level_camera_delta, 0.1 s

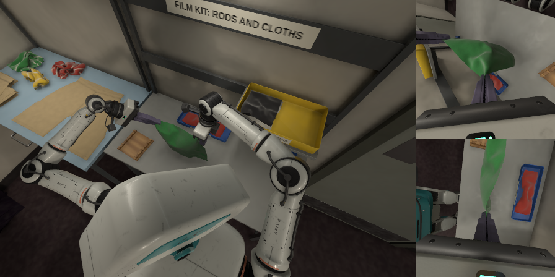R -28 710 388, -13 99 2, 44 4 90, 2. L -243 723 498, 71 69 14, -68 72 -14, 2. Base. Camera 973, -1 87 49, 100 1 0

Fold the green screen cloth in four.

R490515481496500502498 L493521484500500500498 B500500500
